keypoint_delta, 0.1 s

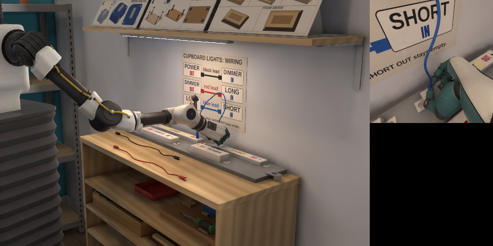R 140 513 1809, 17 75 64, 98 -3 -22, 2, tips 17 33 107, 19 56 109, 7 45 63, -10 44 56, -22 42 51. Base. Camera 568, 0 24 97, 100 0 0

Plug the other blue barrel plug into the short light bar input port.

R499505499505500499496500501t499504497i501491495m500500501r500500500l500500500 B500500500
